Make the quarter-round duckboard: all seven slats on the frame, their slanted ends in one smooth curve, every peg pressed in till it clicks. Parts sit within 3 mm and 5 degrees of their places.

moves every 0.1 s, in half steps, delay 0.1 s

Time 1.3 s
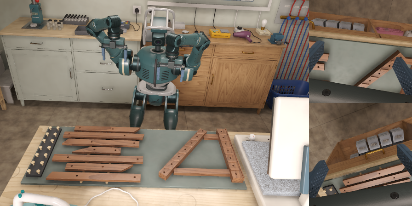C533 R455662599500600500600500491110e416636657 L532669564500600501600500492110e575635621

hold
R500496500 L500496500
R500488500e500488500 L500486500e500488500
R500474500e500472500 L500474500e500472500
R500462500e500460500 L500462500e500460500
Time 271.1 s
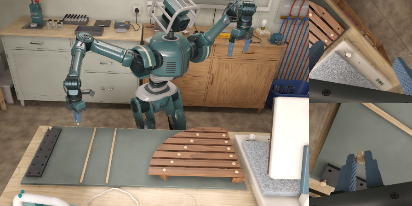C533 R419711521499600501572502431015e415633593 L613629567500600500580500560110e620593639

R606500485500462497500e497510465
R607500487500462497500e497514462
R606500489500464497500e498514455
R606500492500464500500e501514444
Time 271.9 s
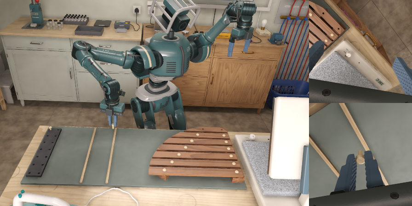C533 R464711517499600501598501480015e415638573 L613629567500600500580500560110e620593639

R606500502500464500500e524542412
R604500503500462500500e532552408
R606500505500462500500
R605500506501462498500
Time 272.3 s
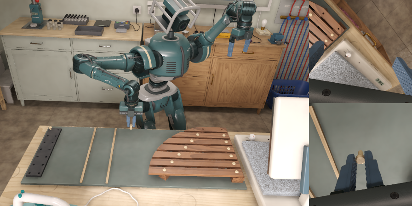C533 R487712517499600501600501507015e420647554 L613629567500600500580500560110e620593639

R605502509501462498500
R607502510498464499500
R605500512498464499500
R606500515500462500500
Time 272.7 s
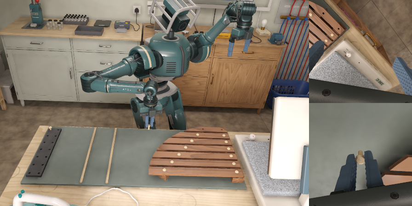C533 R510712519499600501594501534015e434661534 L613629567500600500580500560110e620593639

R606500517500462500500e605548435
R605502519500462500500e609538446
R606502520501462498500e612526456
R607502523501462498500e607508462
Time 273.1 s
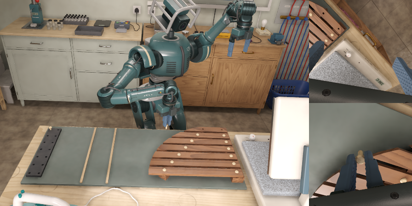C533 R532712522499600501581500558015e456672520 L613629567500600500580500560110e620593639

R605504525498464499500e608498470
R604506526498464499500e609490479
R605510529501462498500e607490487
R605514529501462498500e605498496
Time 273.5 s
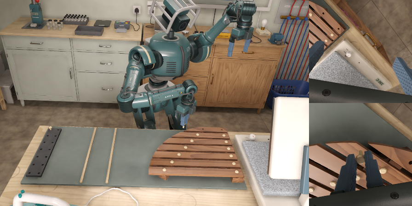C533 R554713528499600501562500578015e480673513 L613629567500600500580500560110e620593639

R599518530500466497500e602506507
R585516529498470499500
R567514522498476499500
R544510515501484498500
